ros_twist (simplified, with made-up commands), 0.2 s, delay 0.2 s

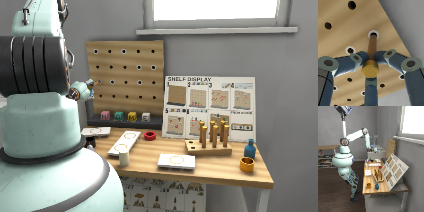R 607 195 221, 100 -4 -4, 5 42 91, 9, tips 0 -12 145, 11 6 146, -11 6 146. Base. Camera -424 -311 502, 93 15 -33, 15 -99 -2

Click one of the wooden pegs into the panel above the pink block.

twist: {linear: {x: 0.027, y: 0.004, z: 0.000}, angular: {x: 0.00, y: 0.00, z: 0.00}}
gripper: {position: 0.020}
thumb: {thumb_x: 0.000, thumb_y: 0.000, thumb_z: 0.000}
index: {index_x: 0.000, index_y: 0.000, index_z: 0.000}
middle: {middle_x: 0.000, middle_y: 0.000, middle_z: 0.000}
cmd_vel: {linear: {x: 0.000, y: 0.000}, angular: {z: 0.00}}
